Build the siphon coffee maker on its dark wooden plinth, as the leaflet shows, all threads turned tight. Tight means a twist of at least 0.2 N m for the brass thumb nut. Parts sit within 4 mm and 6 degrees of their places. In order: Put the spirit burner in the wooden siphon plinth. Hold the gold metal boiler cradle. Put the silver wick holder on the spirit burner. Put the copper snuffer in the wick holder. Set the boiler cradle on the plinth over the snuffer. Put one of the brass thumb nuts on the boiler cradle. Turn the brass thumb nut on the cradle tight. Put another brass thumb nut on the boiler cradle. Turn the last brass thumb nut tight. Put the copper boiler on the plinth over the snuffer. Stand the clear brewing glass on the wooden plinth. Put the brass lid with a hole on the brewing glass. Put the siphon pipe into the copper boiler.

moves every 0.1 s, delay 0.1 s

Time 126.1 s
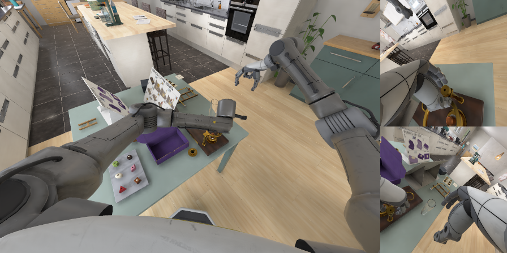C551 R574597405500600500425500567074t511506634i525596636m507596635r489543572e612569307 L548641377502600499489499401036t514475634i525424635m507423635r489457571e453586335

L499500498501444502500m500505500
L499499497501461502500t501496500i500504500m500505500
Lt500500501i500504500m500505500
Lt500502500i500504500m500505500
Li500504500m500505500
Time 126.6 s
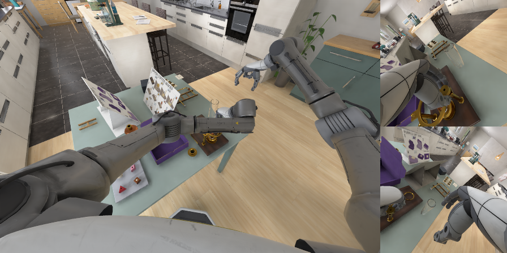C551 R574596405500600500425500567074t511506634i525596636m507596635r489543572e611569307 L547641377501600500553500415026t515472634i525430635m507431635r489457571e475590326

Li500504500m500505500
Lt500501500i500505500m500505500
Lt500498500i500501500m500501500
L500499498500499500500t501491499i499503499m500503498r500500499
Lt501484496i499506497m500506496r500500497
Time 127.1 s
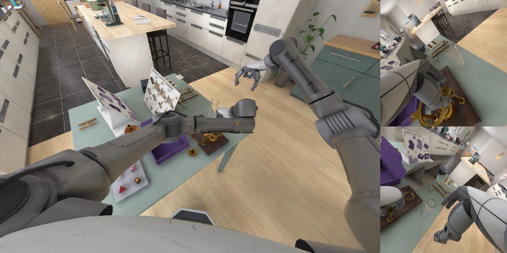C551 R574596405500600500425500567074t511506634i525596636m507596635r489543572e611569307 L548641377500600500553500415023t515472634i526433636m507434636r489457571e476590326

L499499498500500500500t501481495i499509497m499509496
L499499499500509500500t501483495i499509497m499509496r500500497
L499498500500530500500t501485496i498510497m499510496r500500497e469496514
L499498500500548499500t500489497i499508498m500508497r500500497
L499499500500556499500t500487497r500500497e444487522
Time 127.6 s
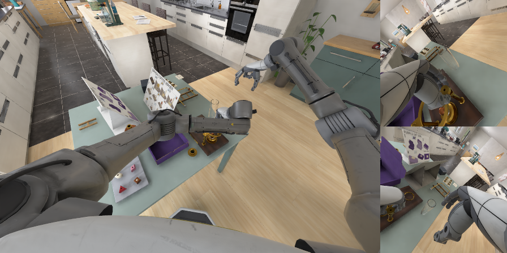C551 R574596405500600500425500567074t511506634i525596636m507596635r489543572e611569307 L548641377499600500527500404019t515469634i525433635m506435635r490457566e470590329

L499499499500558499500t501484496i499509498m500509497r500499497
L499498499499558500500t501482495i498509497m500510496r500499497
L499499499499558499500t501482495e462476514
L499499499499558499500t501482495r500499498
L498499498499554499500t500489497i499506498m500506497r500499499
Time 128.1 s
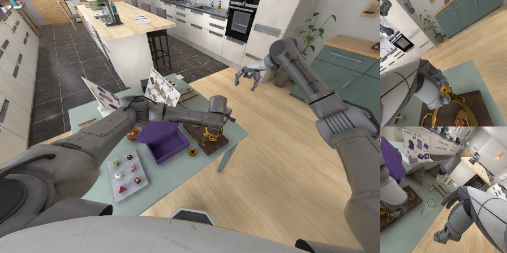C551 R574597405500600500425500567074t511506634i525596636m507596635r489543572e612569307 L548641377498600501430499428019t515469634i525434635m507435635r489455562e446580338

L498499499499546499500t500498500i500501500m500501500r500500501
L498499499499540499500t500501500i501500500m499500500
L499498499499532499500t500501500i500499500m500499500
L499498499499519499500t500501500
L499499498499502499500t500501500i499500500m500499500
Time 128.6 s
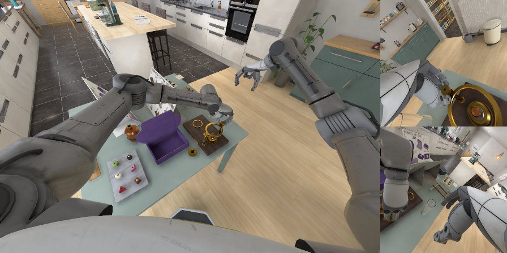C551 R574597405500600500425500567074t511506634i525596636m507596635r489543572e612569307 L548641377500600501400500494022t515471634i526431636m506434636r489455562e446563344

L498499498499483500500t499504500i500497500m500496500e495506499
L498499498500469500500t499507500i500491500m500489500r500501504
L499499498500462500500t499505500r500501506
L499499498500454500500t500502500i500496500m500495500r500501506
L500500499501446500500t500499500r500500504
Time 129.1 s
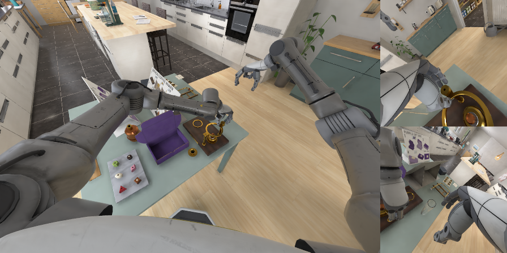C551 R574596405500600500425500567074t511506634i525596636m507596635r489543572e612569307 L548641377499600499412499453038t514477634i526423636m506423636r490456567e443568343

L500500499502443499500r500500503
L500499499502442500500e537529485
L499499499501442500500
L500499498501442501500t500498500i500503500m500503500
L499499498501442502500t501495500i500506500m500505500e562511478
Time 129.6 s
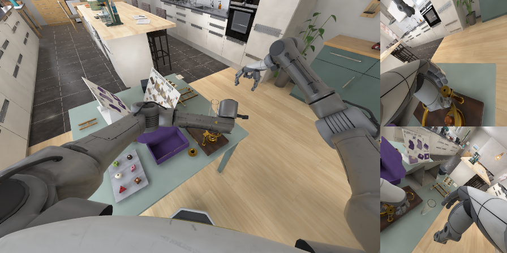C551 R574597405500600500425500567074t511506634i525596636m507596635r489543572e612569307 L548641377502600499496499400036t514476634i526424636m506423636r490456571e455585335

L499498498501448502500i500506500m500505500
L499498498501468502500t501496500i500506500m500506500
L498500497501488502500t501496500i500506500m500505500
Li500506500m500506500
Lt500501500i499502499m500501499
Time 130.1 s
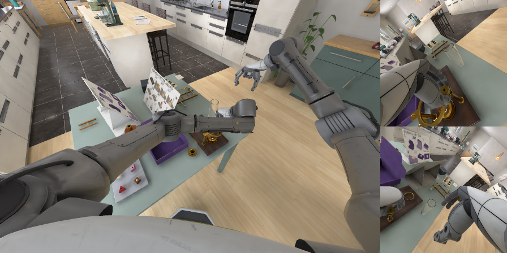C551 R574597405500600500425500567074t511506634i525596636m507596635r489543572e611569307 L548641377500600500553500415022t515470634i526432636m506431636r490456571e476589327

L499499499500505500500t500493498i499505498m500504498r500500499
L500499499500525500500t501485496i498508497m500506497r500500497e474496512
L499498499500546500500t502480494i498511496m500509496
L498498500500556499500t501485496i498509497m500507497r500500497e444489522
L498498500500557499500t501483495i498510497m500508497r500500497
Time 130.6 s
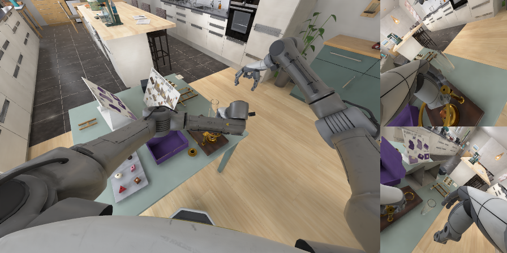C551 R574596405500600500425500567074t511506634i525596636m507596635r489543572e611569307 L548641377499600500511500401019t516468634i526433635m506433635r490456568e466587332

L498498500500557499500t501482494r500500497e452480516
L499498500499557499500t501482494r500500497
L499498499499558499500t501482495r500499497
L499499499499556499500t501487497i499507498m500506498r500500498e486460514
L499498500499548498500t500496499i500502499m500502499r500500501
